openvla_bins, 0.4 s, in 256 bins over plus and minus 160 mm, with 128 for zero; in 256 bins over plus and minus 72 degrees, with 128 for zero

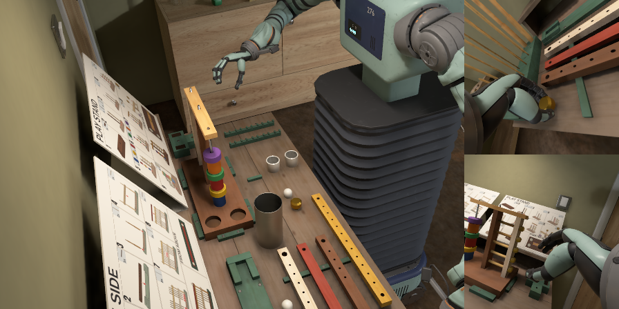R -12 -214 1303, -21 98 -3, -89 -20 -42, 46, tips 12 10 105, 18 69 105, 4 68 105. L 366 395 817, 10 76 65, 64 -55 54, 22, tips 13 -21 104, 18 -56 105, 4 -54 105. Base. Camera 882, -9 -76 -64

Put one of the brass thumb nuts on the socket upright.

128 128 128 128 128 128 146 128 128 128 128 128 128 128 128 128 127 123 124 128 128 128 0 128 125 128 128 132 127 128 130 128 128 128 128
